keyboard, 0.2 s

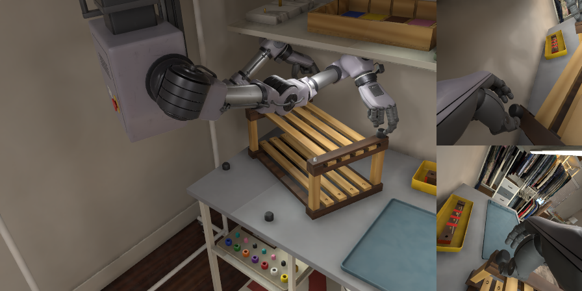R 436 677 1087, 4 99 -10, 36 -11 -93, 39, tips 15 20 124, 23 74 125, 5 74 125, -11 40 66, -27 38 60. L 269 678 1449, 14 99 1, -99 14 0, 39, tips 15 -20 124, 23 -74 126, 5 -74 125, -11 -40 66, -27 -37 59. Base. Camera 924, -6 54 84, 99 11 0

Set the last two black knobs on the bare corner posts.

R> r12 k4 q3 l2 L> r11 s1 l5
